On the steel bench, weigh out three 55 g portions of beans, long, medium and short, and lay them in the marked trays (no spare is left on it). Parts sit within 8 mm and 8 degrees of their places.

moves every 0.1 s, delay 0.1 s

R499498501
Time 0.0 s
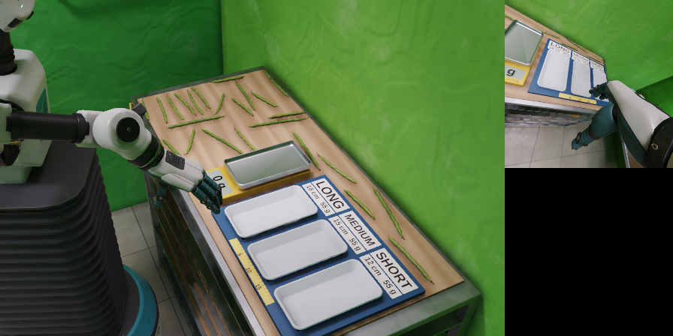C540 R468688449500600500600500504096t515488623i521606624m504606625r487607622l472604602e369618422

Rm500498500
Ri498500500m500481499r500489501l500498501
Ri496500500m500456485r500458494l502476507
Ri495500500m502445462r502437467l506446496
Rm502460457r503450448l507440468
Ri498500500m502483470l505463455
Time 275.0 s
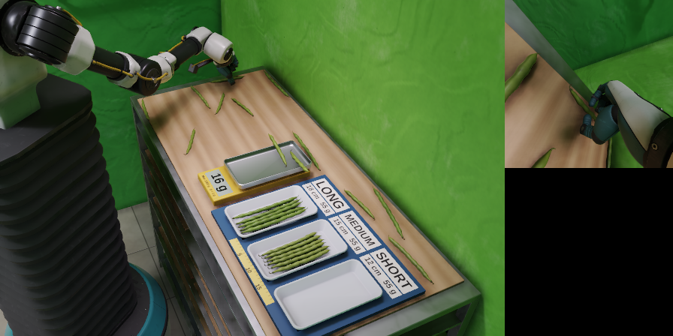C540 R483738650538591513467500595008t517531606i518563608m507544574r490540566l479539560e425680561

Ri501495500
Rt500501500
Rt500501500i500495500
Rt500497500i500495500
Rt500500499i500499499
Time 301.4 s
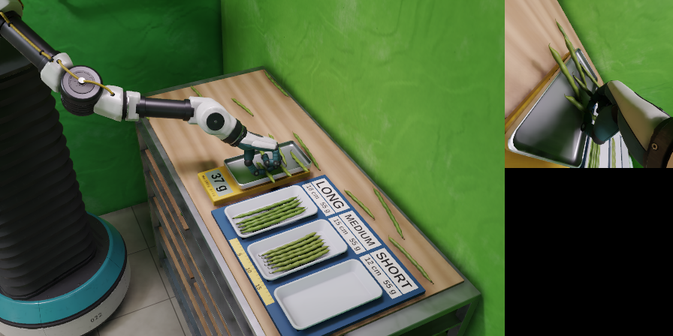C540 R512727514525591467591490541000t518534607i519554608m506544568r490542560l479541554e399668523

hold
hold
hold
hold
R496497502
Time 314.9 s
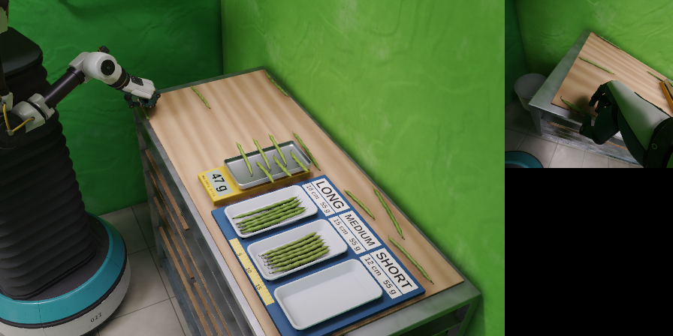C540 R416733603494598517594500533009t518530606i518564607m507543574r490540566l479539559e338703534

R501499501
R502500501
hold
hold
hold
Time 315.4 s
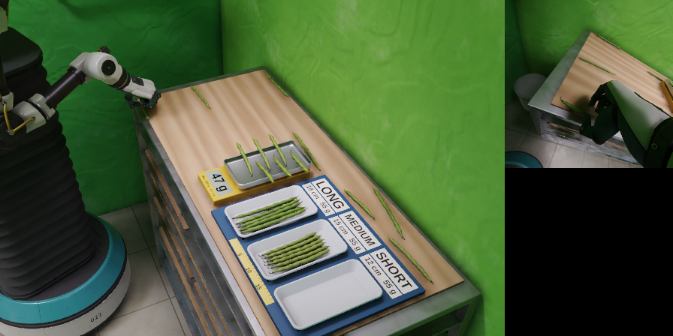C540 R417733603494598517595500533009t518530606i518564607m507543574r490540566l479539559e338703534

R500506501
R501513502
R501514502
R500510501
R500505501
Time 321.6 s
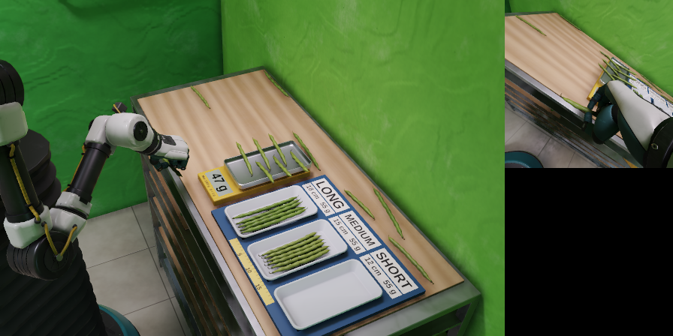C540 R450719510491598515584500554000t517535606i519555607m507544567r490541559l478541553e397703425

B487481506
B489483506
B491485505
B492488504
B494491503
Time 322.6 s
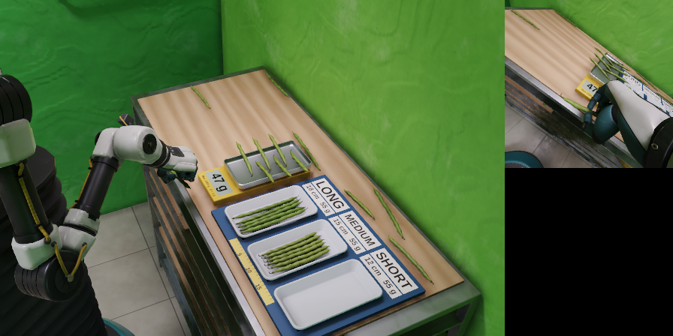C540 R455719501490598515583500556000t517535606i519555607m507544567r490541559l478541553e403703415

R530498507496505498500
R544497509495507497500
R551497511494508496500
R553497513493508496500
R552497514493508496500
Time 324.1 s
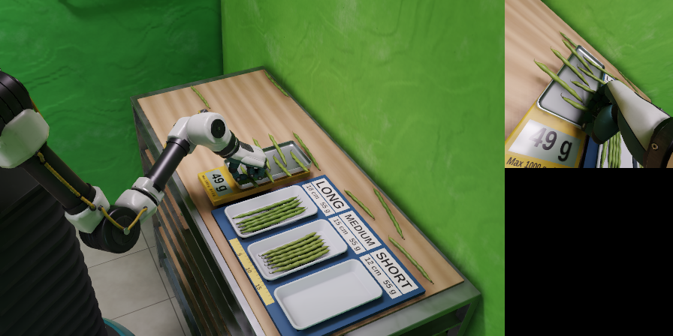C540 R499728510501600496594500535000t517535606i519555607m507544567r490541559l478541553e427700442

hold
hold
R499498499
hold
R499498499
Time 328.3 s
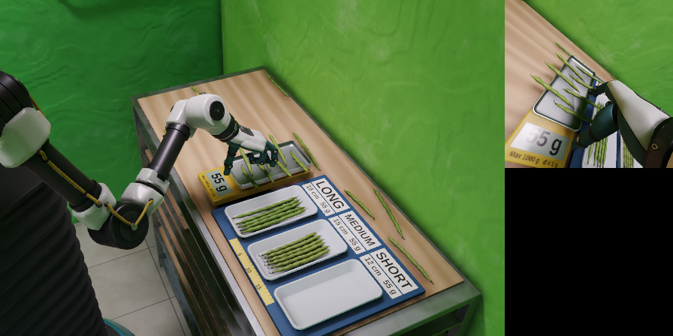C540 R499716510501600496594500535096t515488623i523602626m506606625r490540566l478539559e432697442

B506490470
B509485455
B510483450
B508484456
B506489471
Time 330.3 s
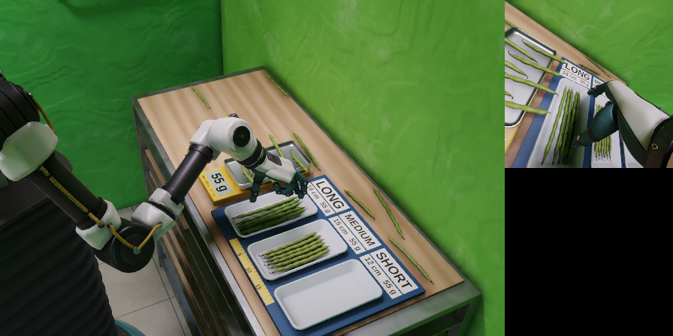C540 R516716484501600495598500519089t515496624i524597626m506601625r490540566l478539559e437697429

R510498534493497498500t500510500i500491499m500488500
R510498535493497498500t500511500i500490500m500488500
R510498534494496498500t500512500i500490500m500488500
R510498533494496498500t500511500i500489500m500488500
R510498532494497498500t500509500i500489500m500488500
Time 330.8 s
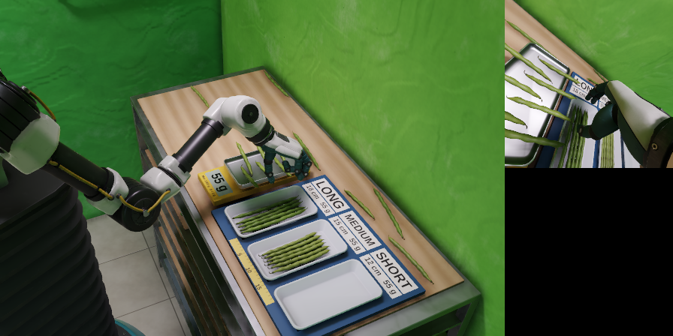C540 R522716502504599484597500525052t515515625i524582626m506582625r490540566l478539559e437695454

R510498533494497498500t500509500i500488500m500488500
R510498533494497497500t500503500i500494500m500495500
R509498533494497497500t500505499i500496499m500497499r500500499l501500499
R509499533494497497500t500502500i500498500m500498500r500501500l501500500
R509502530495497498500t500504499i500497500m500497500r500500499
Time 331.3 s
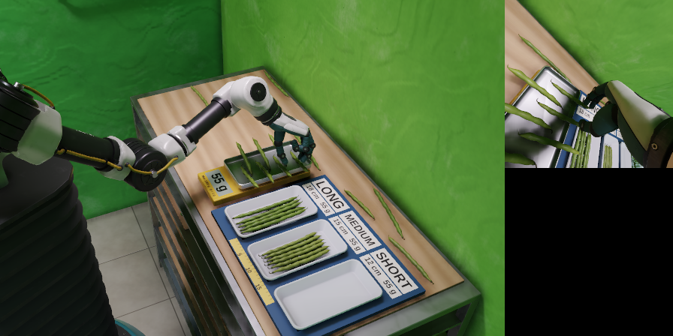C540 R528716519509596472595500531029t515525624i524569625m506569625r490540566l479539559e439684474

R507508522496498498500t500501500i500498500m500498500r500500501
R503509514498499499500t500503499r501500500
R500505506499499499500t500501500i500498500m500498500r500500501
Rt500502500m500499500r500500499
Rt500504499i500497499m500498499r500500497l500500498
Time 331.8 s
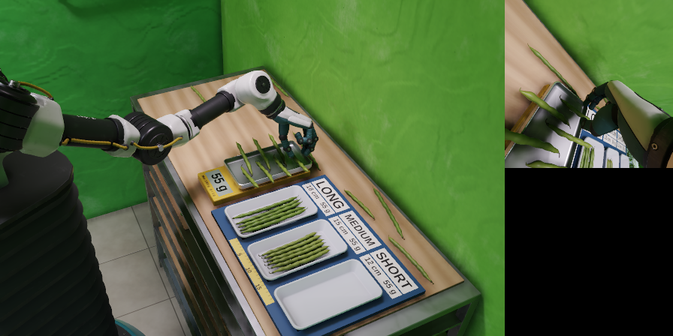C540 R531719528512594467594500533023t515528624i524566625m506566625r490540566l479539559e442674484

R498498499t500501500i500499500m500499500r499500500l500500501
R498501499t500499500r500500501l500500501
R499506500t500498501
R499510500
R499509500
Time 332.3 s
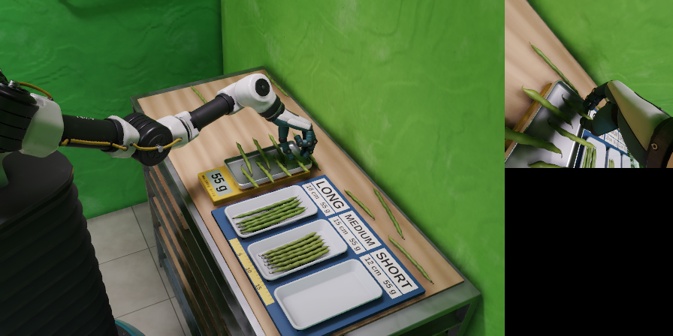C540 R531722528512594467594500534021t515528624i524565625m506565625r490540566l479539560e442674484

R498507499
hold
hold
R499498500
hold
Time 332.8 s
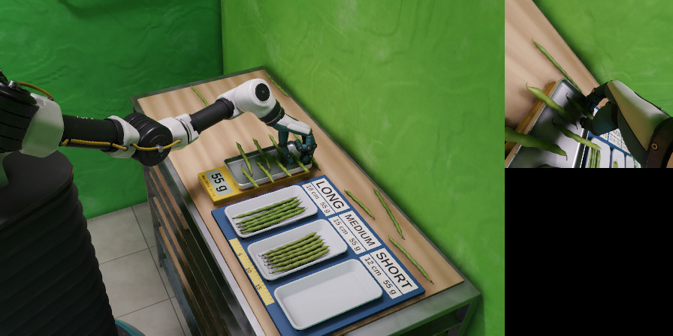C540 R531725528512594467594500534022t515528624i524565625m506565625r490540566l479539560e442674483

hold
Rt500506500i500495500m500495500
hold
Rt500505500i500494500m500495500
Rt500505500i500494500m500495500
Rt500505500i500494500m500495500
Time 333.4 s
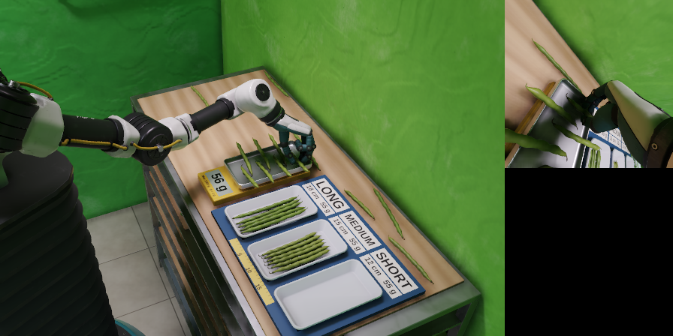C540 R531725528512594467594500534010t515534625i524559626m506560625r490540566l479539560e442674483

Rt500501500i500498500m500495500
Rt500502499i499497499m500499500
Rt500505498i499497499r500500499l500500499
R498492498500499500500m500500499r500500498l500500498
R498477494500498501500r500500497
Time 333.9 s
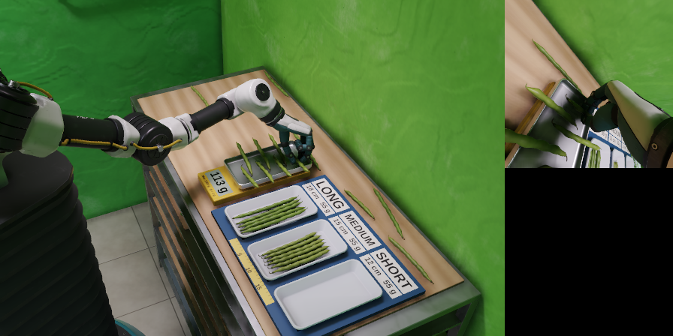C540 R531725528512594467594500534007t515535625i524556626m506557626r490540566l479539559e442674483

R500470485500494501500m500498499l500500498
R502477471501488502500
R502488459501483504500
R504494450500480505500
R505498443500476506500
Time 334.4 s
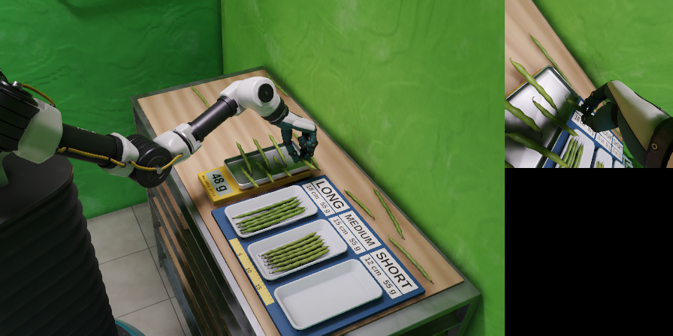C540 R533715514514595471585503552007t515535624i524556626m506557626r490540563l478539557e444686465

R505501438499473506500
R505501437499473506500
R504501437498473506500
R504501436497473506500
R505502436497473506500
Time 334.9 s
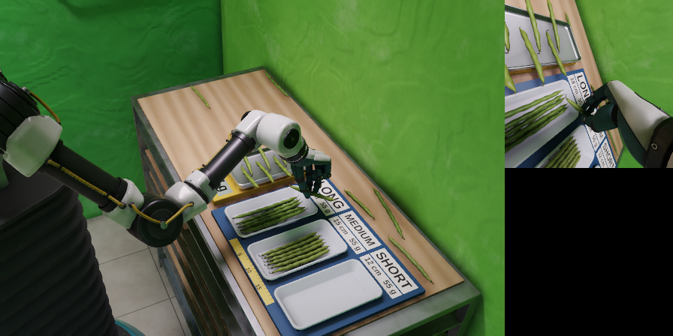C540 R536717480517595475549513586007t515535624i524556626m506557626r490540563l478539557e455683423

R506502436497474506500
R506502436496474506500
R506501436496474505500
R505502436496474504500
R505502438495474503500
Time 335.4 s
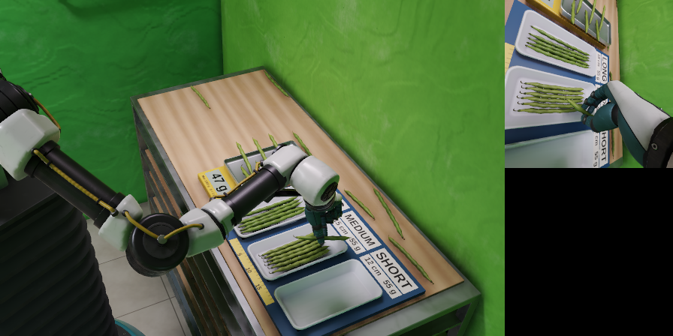C540 R540719446520595477500523597007t515535624i524556626m506557626r490540563l478539557e461662398

R504502444495476502500
R503503452496479502500
R501505461496484501500
R500508474497488501500
R499507485497493500500
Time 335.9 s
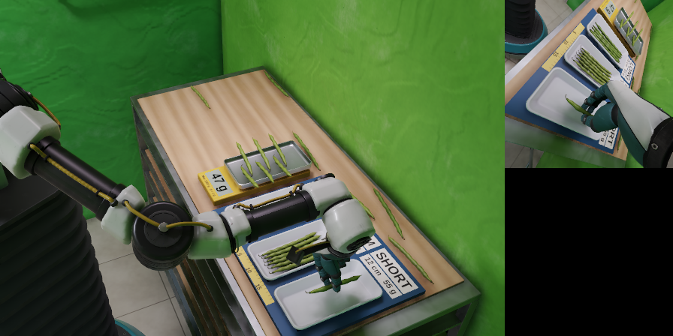C540 R543721421525595479466529589007t515535624i524556626m506557626r490540563l478539557e464658399

hold
R497499500499500500500
R497498501
hold
R497501500
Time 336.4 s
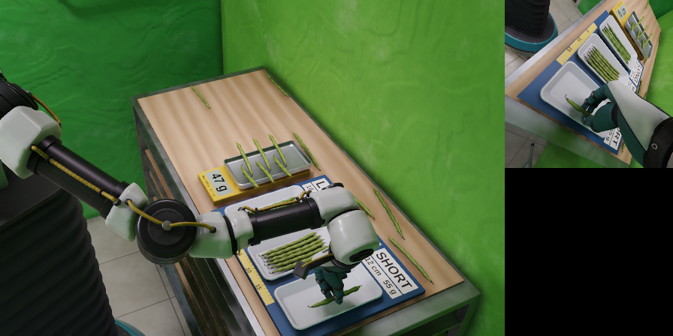C540 R543724417526594478460531586007t515535624i524556626m506557626r490540563l478539557e465659402

R497506499500501500500
R497508498
R497507500
R497505501
hold
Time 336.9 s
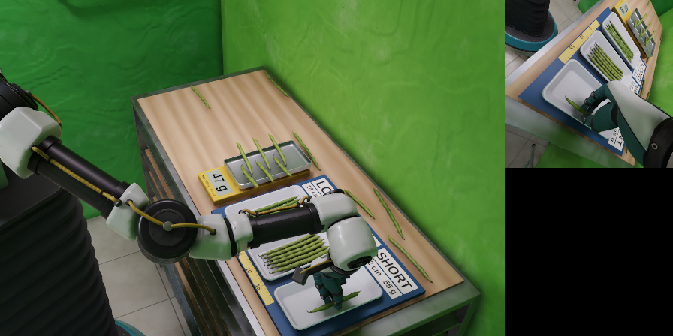C540 R543728416525594478461531587007t515535624i524556626m506557626r490540563l478539557e465661404

hold
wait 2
R497497500
R496497500
hold
hold
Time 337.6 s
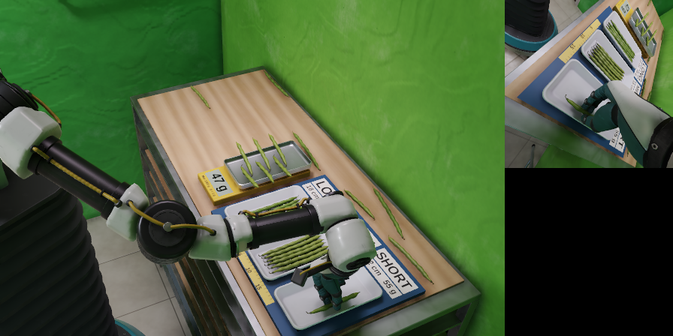C540 R542728416525594478461531587007t515535624i524556626m506557626r490540563l478539557e464661403

hold
Rt501502500i500499500m500499500
Rt500501500i500499500m500499500
Rt500498500i500502500m500502500
Rt500496500i500504500m500505500
hold
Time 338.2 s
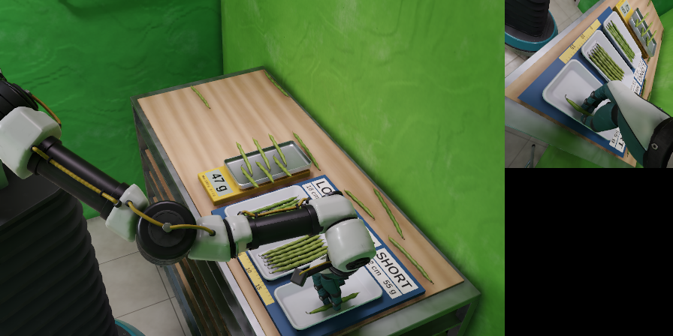C540 R542728416525594478461531587009t515534625i524558626m506559626r490540563l478539557e464661403

Rt500499500i500504500m500502500r500500501l500500501
Ri500502499r500500502l500500502
hold
R497491505500502500500r500500502
R496479513501505501500l501500501
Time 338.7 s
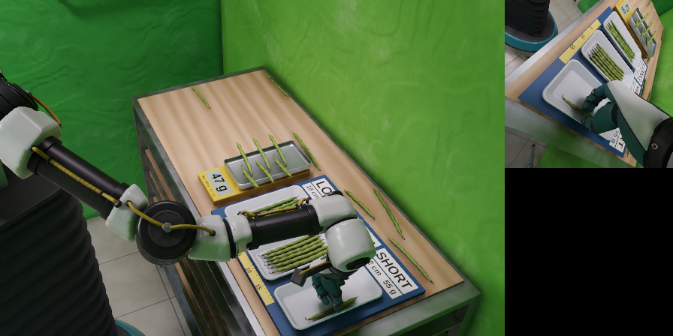C540 R542728416525594478461531587015t515532625i524562625m506562626r490540565l478539558e464661403

R493474528501511502500
R490480546502518504500i500499500
R488488559503523506500
R489492563504525506500
R489493564505525505500
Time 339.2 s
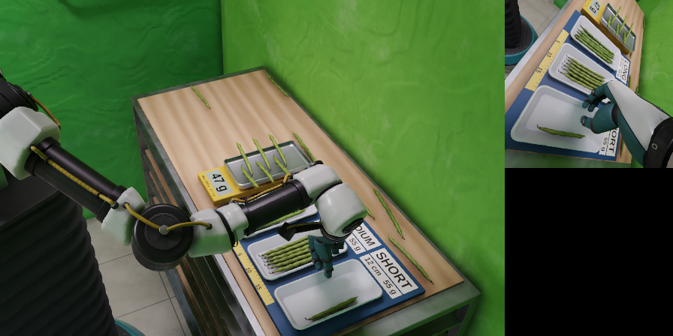C540 R538719435514596476482527595015t515532625i524561625m506562626r490540566l479539559e463661401

R489494563505525505500
R489494561505524505500
R489493561506524504500
R488493562506525503500
R488494561506524503500
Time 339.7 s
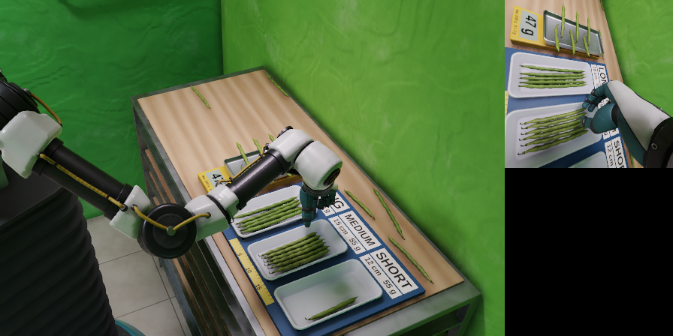C540 R532717469495598483525518595014t515532625i524561625m506562626r490540566l479539559e461674417

R488494561507524502500
R488493561507524502500
R487494560507524501500
R487494561507524500500
R487494559507523500500
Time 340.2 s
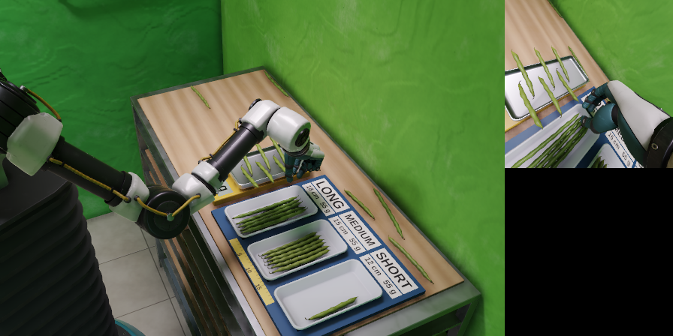C540 R525714506486599502567508574014t515532625i524561625m506562626r490540566l479539559e451686447

R487494558506523500500
R488497554506521499500
R489502547505518498500
R492509533504513498500
R496515517502507499500
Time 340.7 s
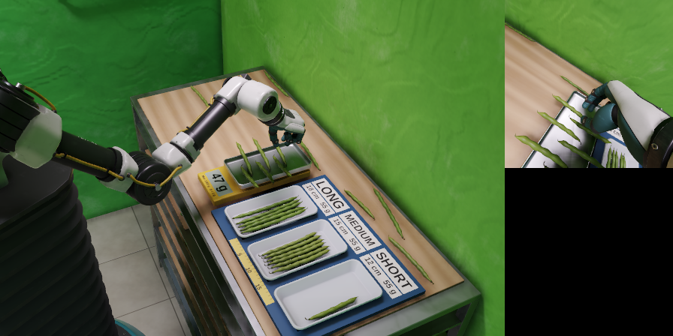C540 R520713534490598517589502546014t515532625i524561625m506562626r490540566l479539559e441686468

R498514505
R499507501
hold
hold
hold
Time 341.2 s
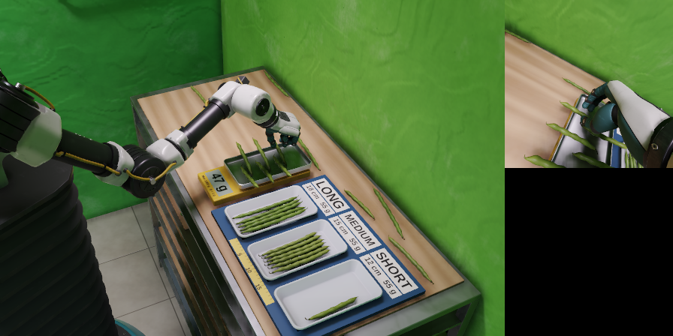C540 R519719539491598519591500541014t515532625i524561625m506562626r490540566l479539559e438686471

hold
hold
R500498499500501500500
hold
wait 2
R499505500500501499500t500497500i500503500m500503500
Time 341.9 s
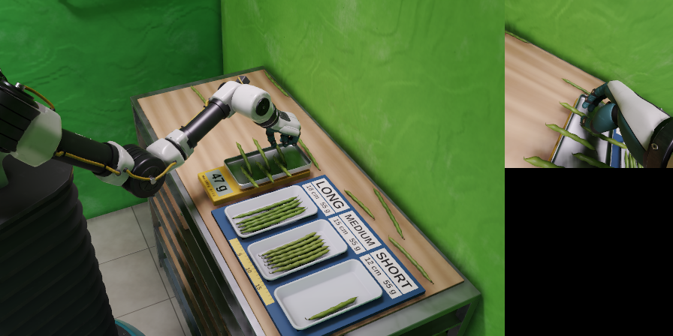C540 R519719539491598519592500540014t515532625i524561625m506562626r490540566l479539559e438686471

R499511499
R498512499500501500500
R499508500
hold
hold
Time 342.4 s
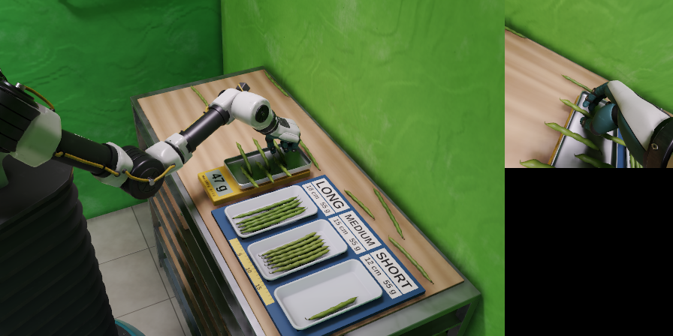C540 R520725538492598519592500538020t514529625i524564625m506565626r490540566l479539559e438687471

R498498500
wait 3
Rt501507500i500495500m500494500
hold
Rt500507500i500495500m500494500
Rt500506499i500495500m500494499
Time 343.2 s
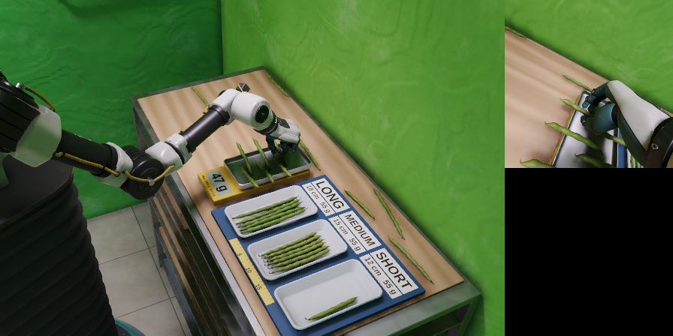C540 R520725538492598519592500538010t515535625i524560625m506559626r490540566l479539559e438687471

Rt500504500i500495500m500494499
Rt500503499i499499500m500498499
Rt500504499i499499499r500500499l500500499
Rt500505498r500501498l500500498
R499490498500501500500
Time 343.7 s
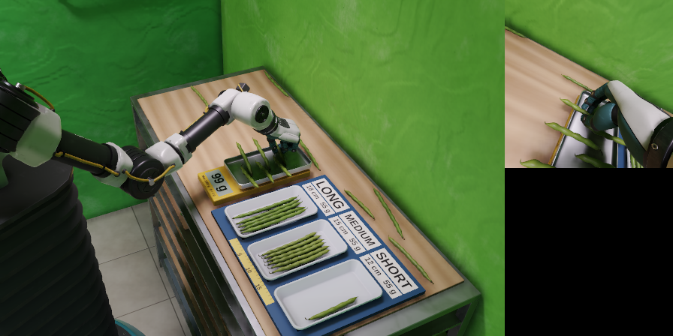C540 R520725538492598519592500538007t515536625i524558626m507557626r490540566l479539559e438687471

R500475494500502500500r500501498
R502469480499508499500
R504477459498517499500
R506489443497523500500
R507497439496525500500
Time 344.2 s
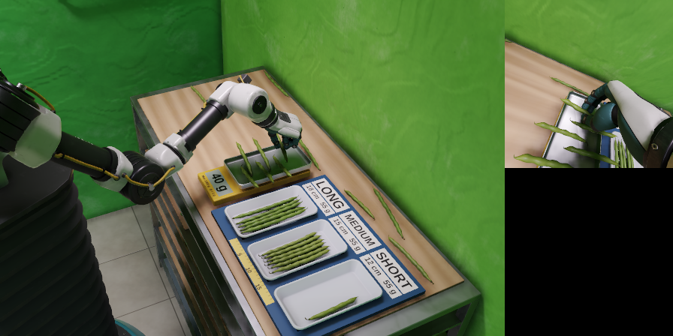C540 R521715529496598519597500526007t515536625i524558626m507558626r490541563l479539557e438689466

R508501438496525500500
R508502438496525500500
R508502438496526501500
R508503439496526501500
R508502438496526501500
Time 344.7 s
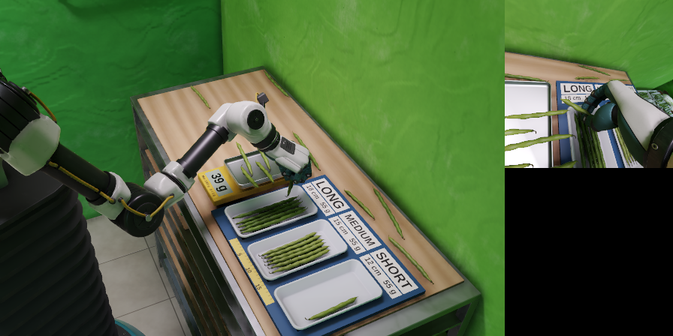C540 R527716492503599512597500474007t515536625i524558626m507558626r490541563l479539557e441694445

R508502438496526502500
R508502438497525502500
R508502439497525502500
R508502439496525502500
R508502440497525503500
